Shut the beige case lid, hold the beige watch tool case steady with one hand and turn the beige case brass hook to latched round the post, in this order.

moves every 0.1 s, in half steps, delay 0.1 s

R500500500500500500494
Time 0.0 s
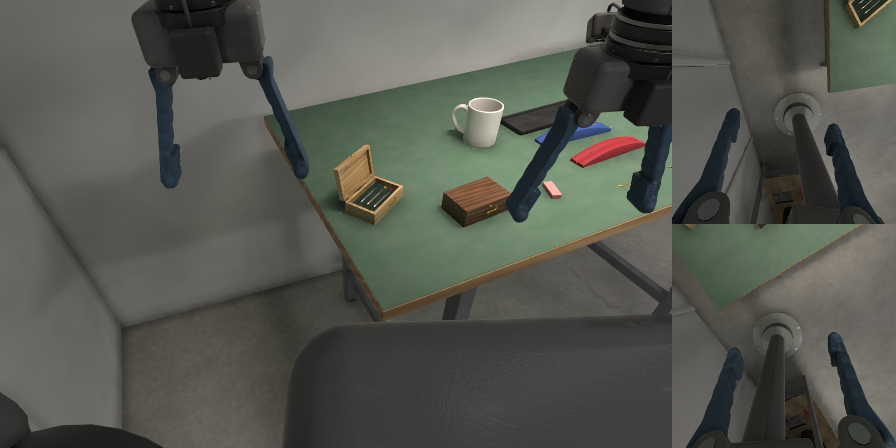C541 R565577340500600500600500507124e646528328 L472564343500600500600500507124e407499290

R496500505501504502500
R489502516503508505481
R474506538504514510500
R457508563507522515486
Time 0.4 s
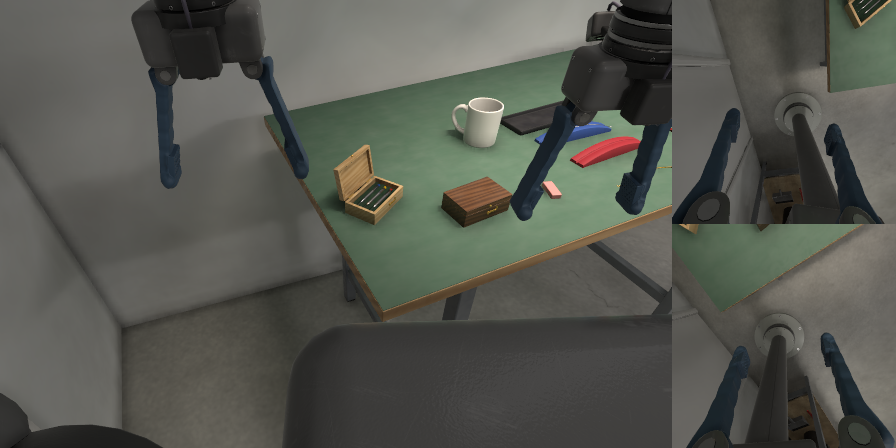C541 R565577341498600501600501504105e646528328 L472564343500600500600500507124e407499290

R440512588509526518500
R427514608510530520487
R417516619511530521500
R414518626511530521486e434542535
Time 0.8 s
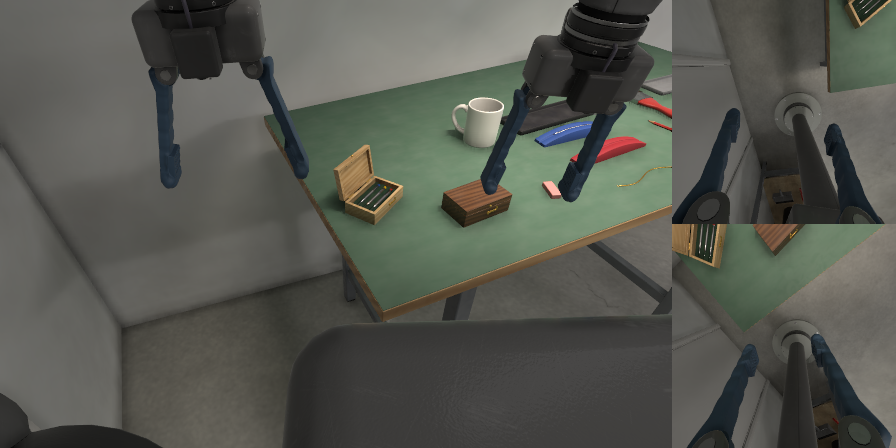C541 R555579355490599506599511490079e642532331 L472564343500600500600500507124e407499290

R412520627513530520500e432546534
R413522628513530520487
R413522628514532522500
R413524628514532522489
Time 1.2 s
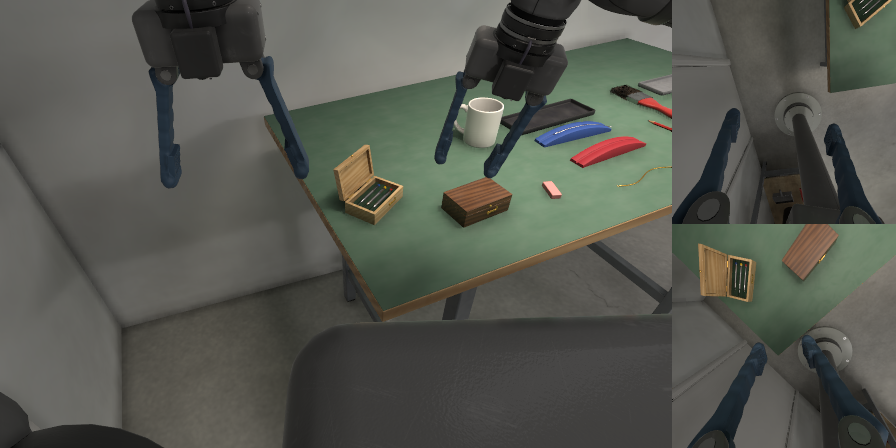C541 R541582376481597513594522475053e630538337 L472564343500600500600500507124e408499290

R413526628514532522500
R413528628514530522500
R414532626514530522500e408546516
R416534625514532522500e403548512
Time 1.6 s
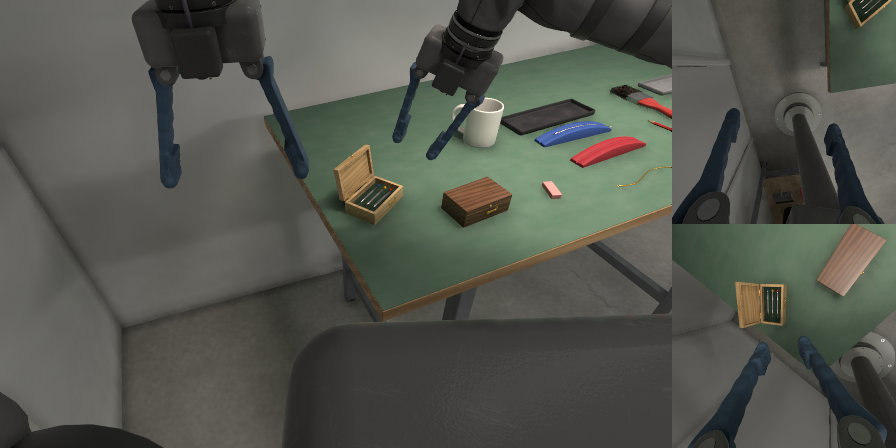C541 R527586397473593523585535461043e617544341 L472564343500600500600500507124e408499290

R420540620513532520500e402550506
R424544612513532520500
R435548596513530520500
R448548575515528519500
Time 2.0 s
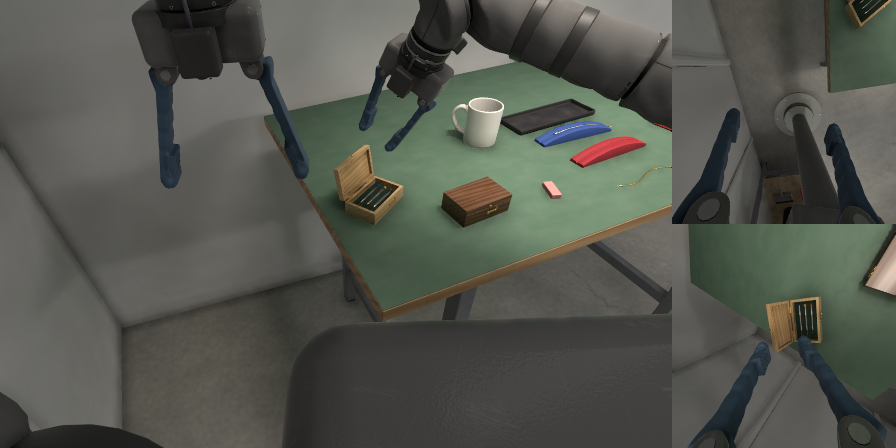C541 R514592416468589533573546449043e600551342 L472564343500600500600500507124e408499290

R463542554512522516500
R476534534509516511500
R487520517507510507500
R493512507
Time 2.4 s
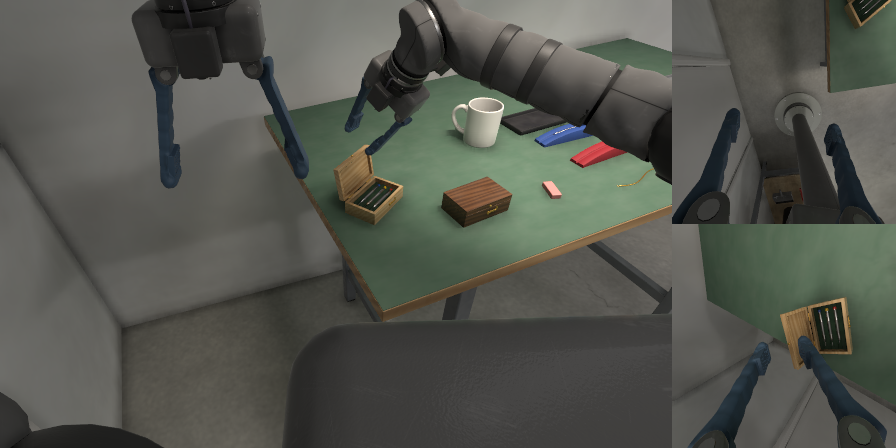C541 R508599424465584542562554444043e592557341 L472564343500600500600500507124e407499290

R499504503
hold
R500500500500500500500
hold
hold
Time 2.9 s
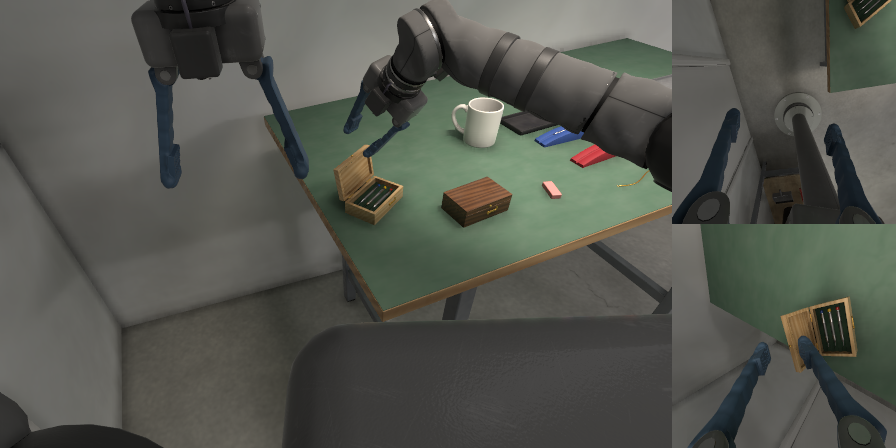C541 R508600425465583543561555443043e592559341 L472564343500600500600500507124e407499290

R498512504
R497528507
R495548510
R493562511
R493564511
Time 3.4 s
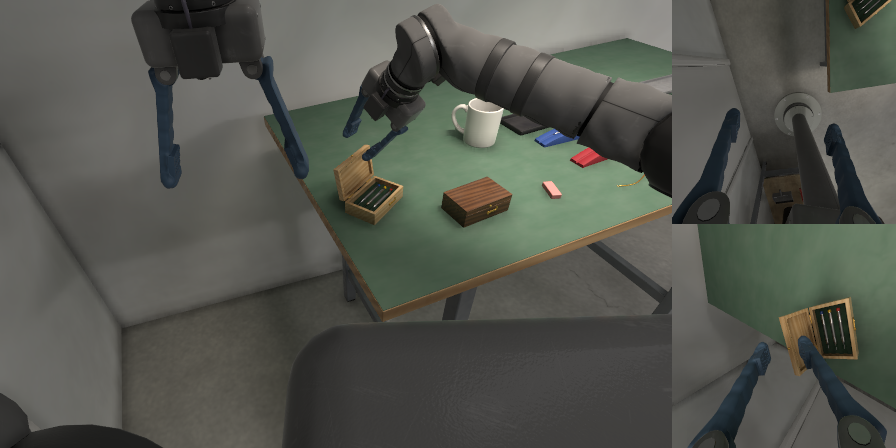C541 R507604426465583543561555443043e590560340 L472564343500600500600500507124e407499290

R494560509
R499546506501500502500
R506528498503500505480 L501500502
R517512489505500508500 L504506507502504499500
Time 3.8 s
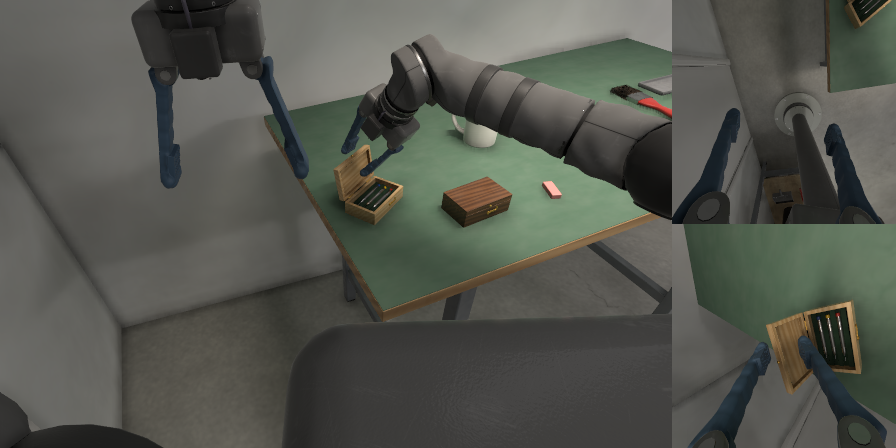C541 R506613427465583543561555443043e587564339 L472564343500600500600500507124e407499290

R529500482509500511500e571544493 L508514516506508498493
R537494476511500514500 L518528531511514498500
R540498470510500515500 L525542546514518496488
R538500471511500517500 L534558564516522495500
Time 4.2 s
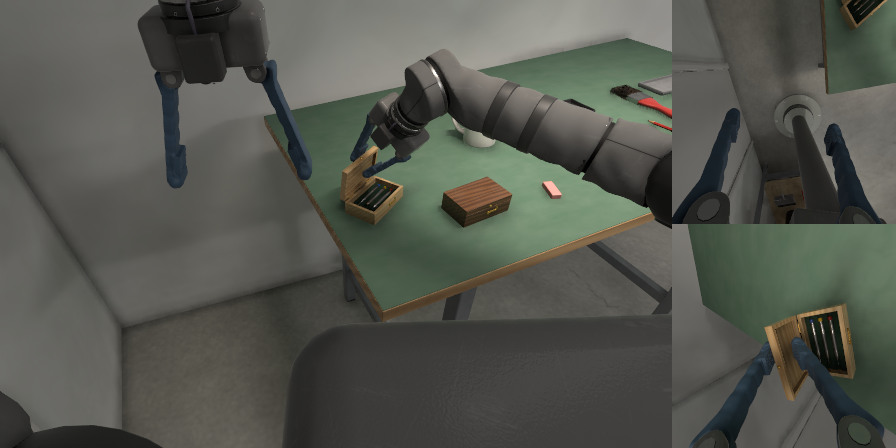C541 R510614425461579547558561446023e597570338 L473566345501600503600499504123e408499291

R537506472511498517500 L537568574517522494496
R528512477511498517500 L541574580518522495500
R523516483511500517500 L543576582518522495495
R516518488512500516500 L543576582520522494500
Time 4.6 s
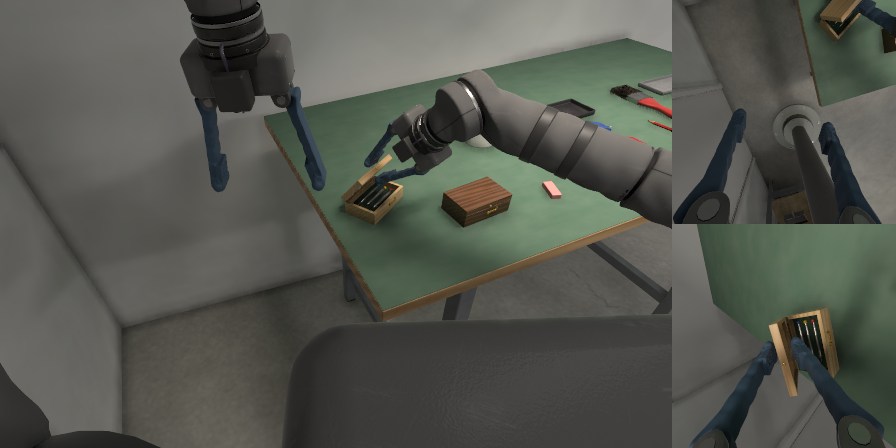C541 R516615420453572551552569450023e610579334 L478576356504599511600497491108e410504298

R515520490512500516500 L543576582520524494496
R512518492512500516500 L544576581520524494500
R512516492510500515500 L545576583520524494495
R508512495509500514500 L544578581517522494500
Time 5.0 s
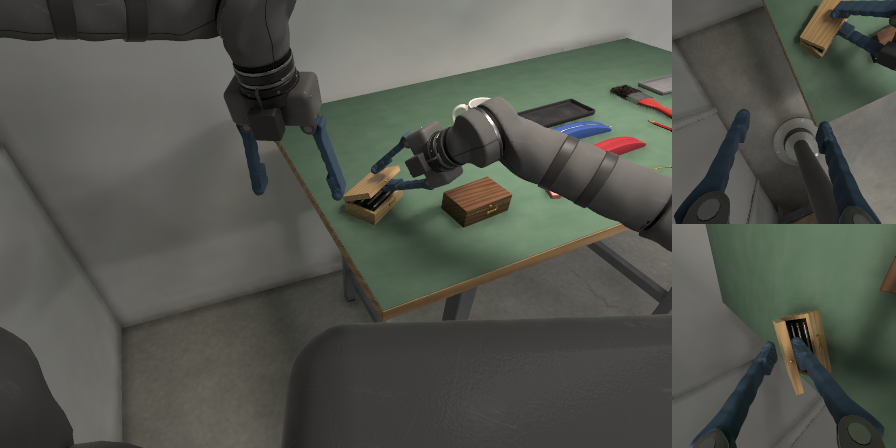C541 R518618418447564556546577455023e616586329 L486588370509598520597496478099e414510307

R510508494508500512500 L543578582519522493500
R512508490 L544578581520522494500
R516506488 L543578579520524494500e533550545
R516508488 L545578578520524494500
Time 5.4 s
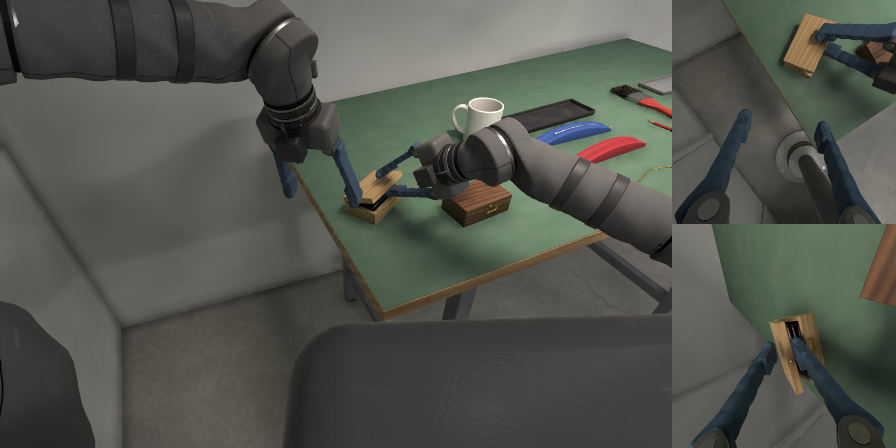C541 R520620417443558559540581458023e620592325 L493601383515595527594495466094e419518316

R515510490 L544580576520524494497
R509514492 L541578571520522494500
R506516494 L537572566520522494500
R503514498 L533562555518520495500
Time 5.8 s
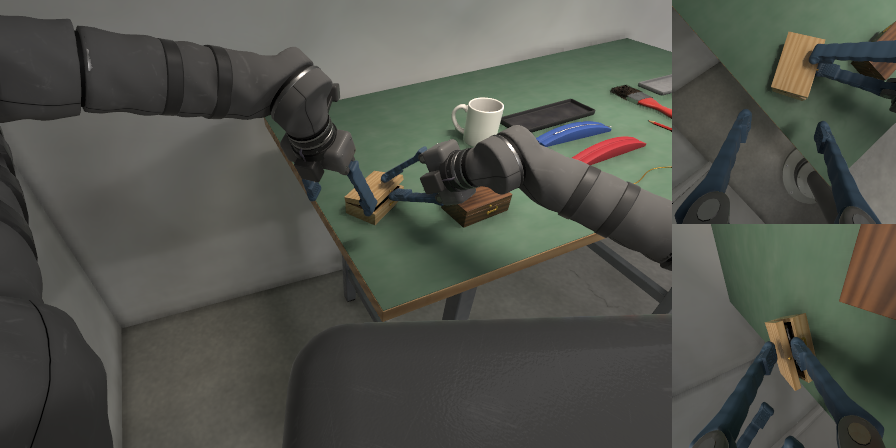C541 R522621416443557559540582459023e622593323 L500614395522591534588497453094e425527323

R502510499 L528552544516518495500
R502508499 L519538530512514497500
R500508500 L513526520510510496500
L508514512
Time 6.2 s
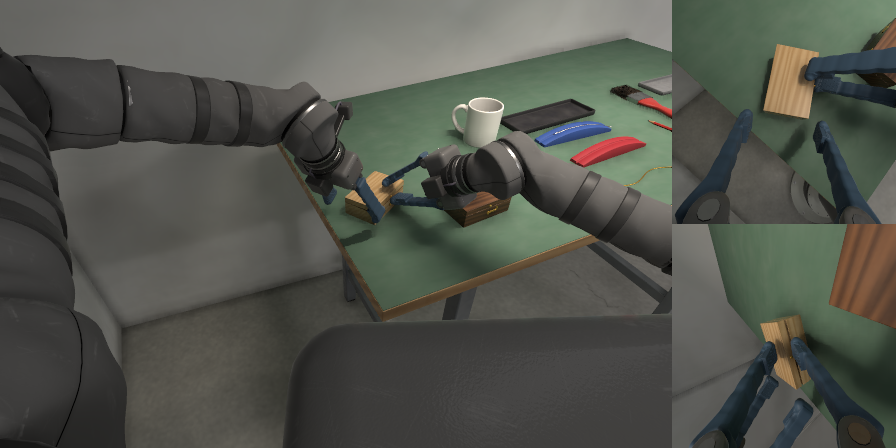C541 R523623415443558559540582459023e623594322 L505623403528588539583499444091e428535326

hold
hold
hold
hold
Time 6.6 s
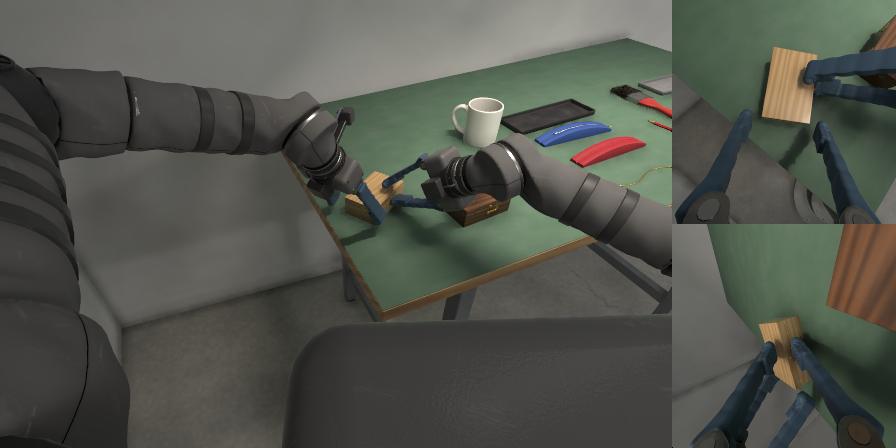C541 R523624415443558559540582459023e623594322 L506625404529586541581500442091e429537327

R502500499500500500522 L502502503
R503498498 L504506507
R508498497 L511514514
R509496499 L516520518
R511500502 L517522520
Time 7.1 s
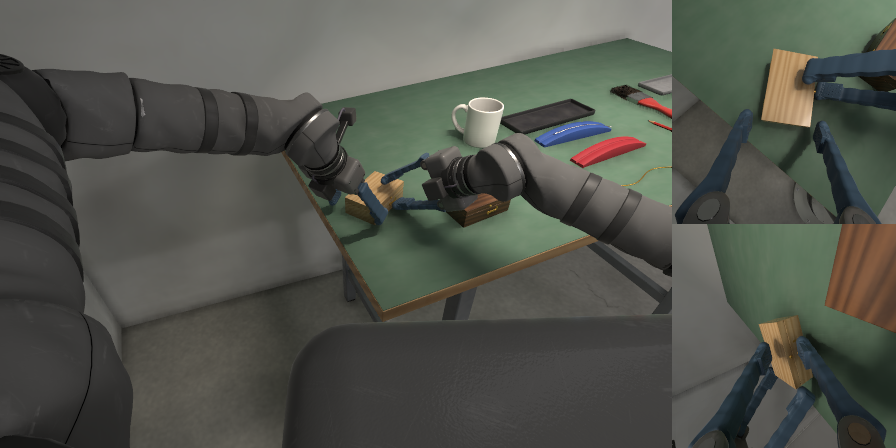C541 R523624415443557559540582459044e623594322 L507626406529586541581500442091e430537327

R510502508 L516520518
R508506512 L512514516
R504508514 L509510511500500500465
R502508511 L504506507
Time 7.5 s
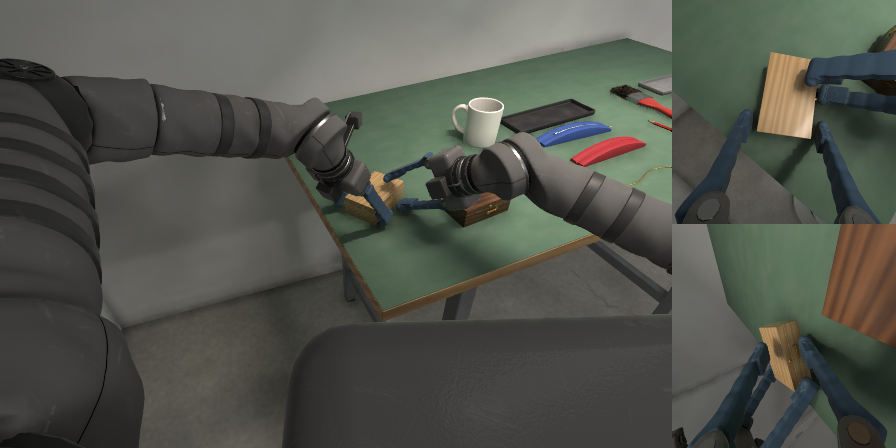C541 R525624416443558559540582458045e624594322 L509629409529587540581500442091e433540330

R500506507
hold
hold
hold
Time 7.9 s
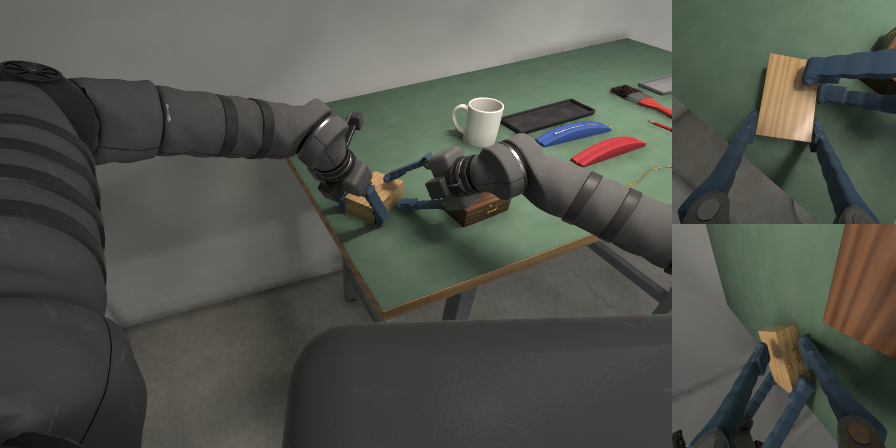C541 R525625417443557559540582459045e623594322 L510630409529587540581500442069e434540330

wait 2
R497502502
R493502504
R490502506
R492500505
hold
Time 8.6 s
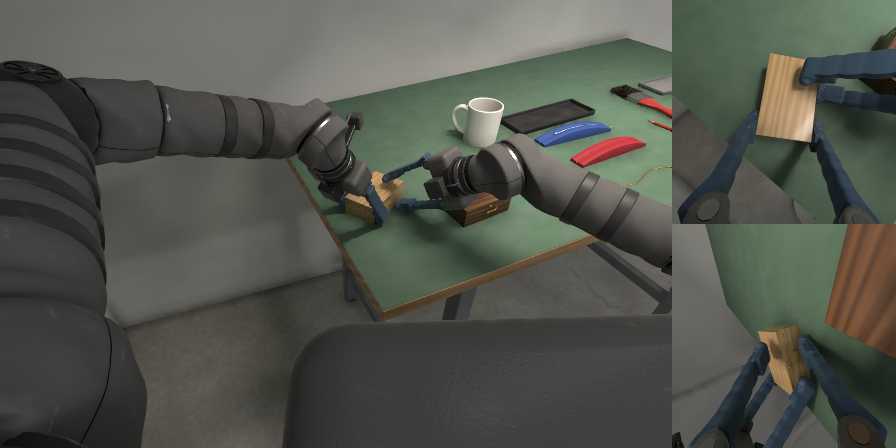C541 R524625418443558559540582459045e622594323 L510630409529587540581500442069e434540330

R499496503
R499492503
R502488503
R501486502
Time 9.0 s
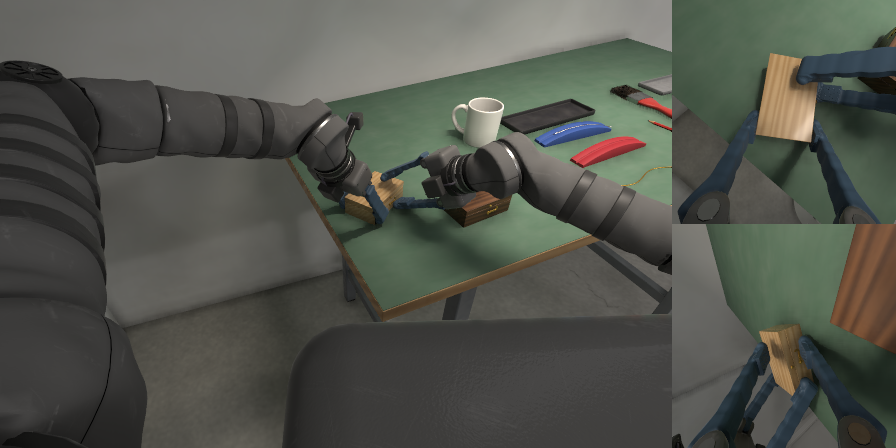C541 R524625418443558559540582459045e622593323 L509630409529587540581500442069e434540330

R500484500
R499484498
R495484496
R494486494
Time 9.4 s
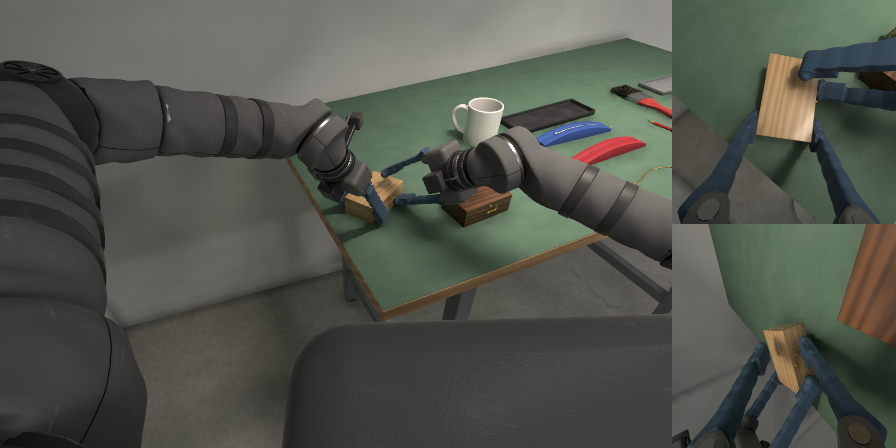C541 R524623419443558559540582458045e622592324 L509630409529587541581500442069e434540330

R493488493
R493490493
R493494493
R494496494
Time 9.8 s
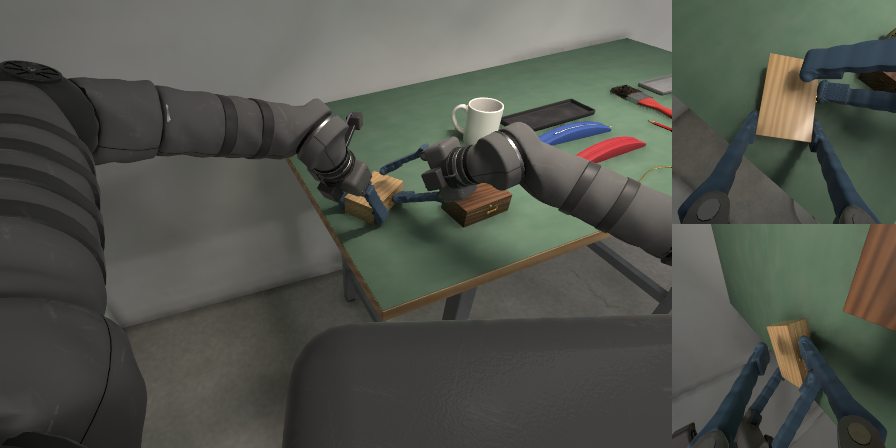C541 R523621417443558559540582458045e622592324 L509630409529587541581500442069e434540330

R495496496
R496498498
hold
hold
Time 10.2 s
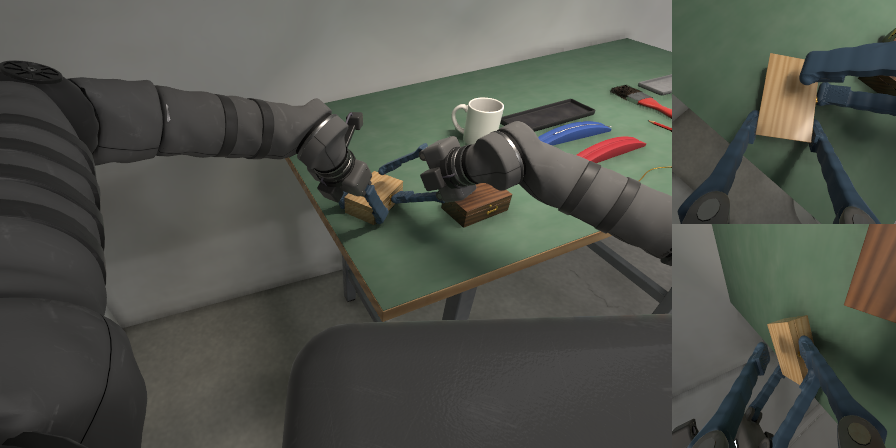C541 R522620417443558559540582459045e622592324 L509630409529587540581500442069e434540330

R502500499
R506500498
R509498504
R513496509
R511496514
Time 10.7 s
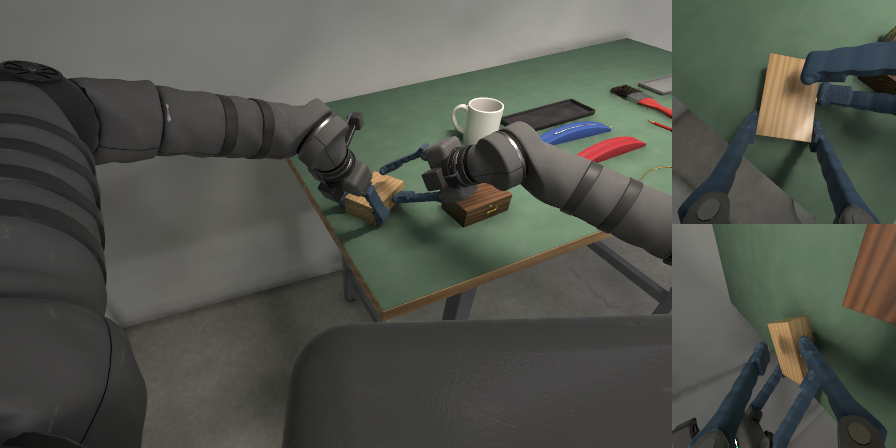C541 R523620417443558559540582459045e623592324 L510630409529587540581500442069e434540330

R507498515e496500500
R503498512
R497500507
R497500502
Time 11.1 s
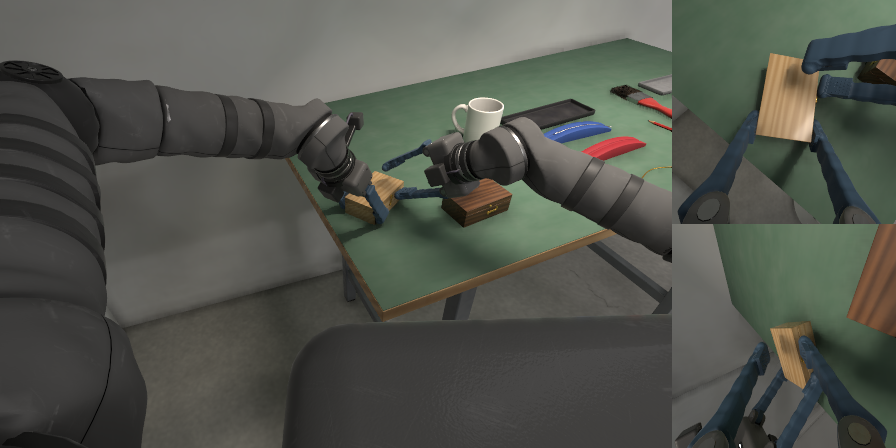C541 R524619419443557559540582459045e623591324 L510630409529587540581500442069e434540330

R493500497
R494500494
R492500491
R492500491
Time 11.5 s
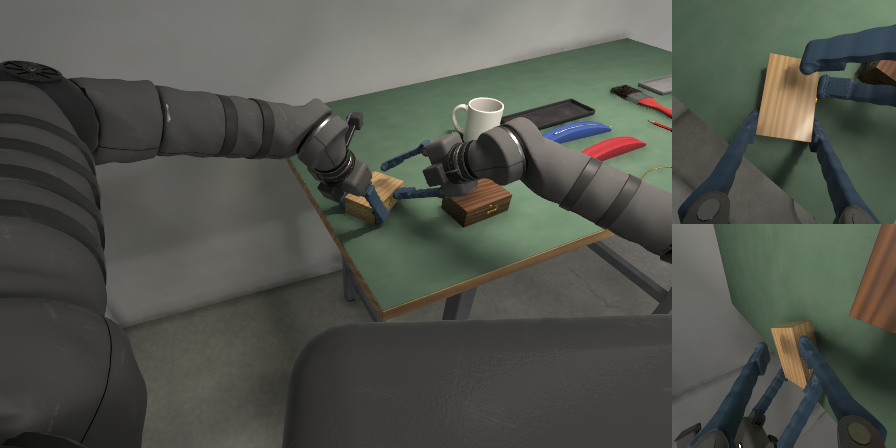C541 R524619419443557559540582459045e622591324 L509630409529587540581500442069e434540330

R493500493
R496500493
R496500493
hold
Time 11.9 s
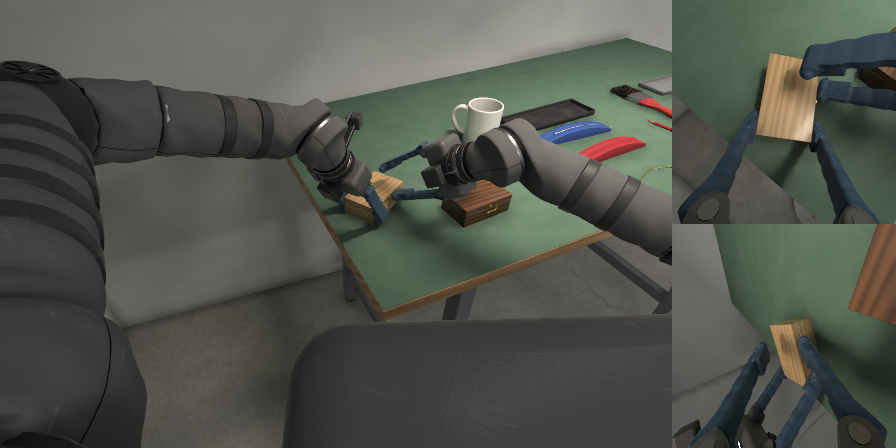C541 R523619417443558559540582459045e622592324 L509630409529587540581500442069e434540330

L503500501
hold
hold
R503500498 L503500501501500502527
R510498496
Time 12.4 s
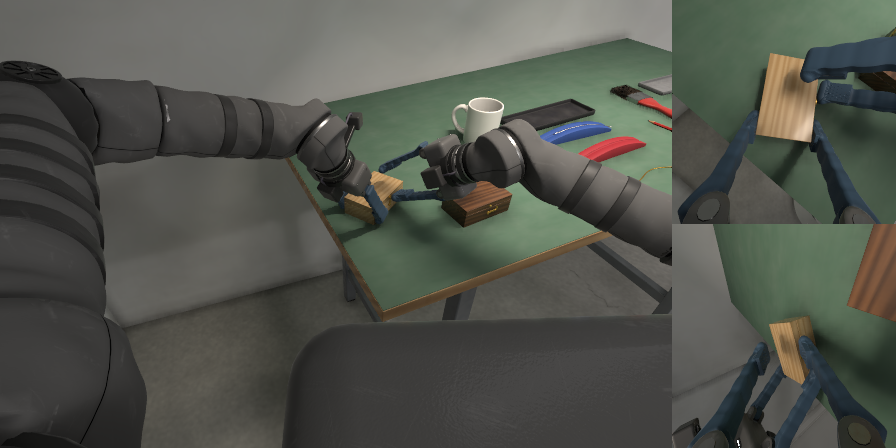C541 R523619417443558559540582459045e622592324 L509630409529587540581500442069e434540330

R520490490
R530482483 L500498500
R534472479 L498494497
R531464478 L496486493
